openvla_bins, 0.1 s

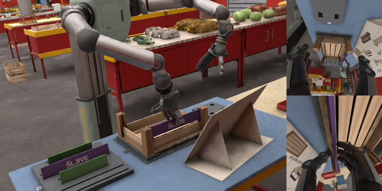R 149 106 1447, 31 73 61, -56 -38 73, 13, tips 0 -16 145, 23 15 147, 0 14 147, -23 15 147. L 352 -130 1657, -35 94 4, 55 24 -80, 126, tips 0 76 145, 23 -74 147, 0 -74 147, -23 -74 147. Base. Camera 722, -10 -94 -34

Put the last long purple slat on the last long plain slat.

120 121 123 128 128 128 27 128 128 128 128 128 128 128 128 128 128 128 128 128 128 128 128 128 128 255 128 128 128 128 128 128 128 128 128 128 128 128 128 128 128
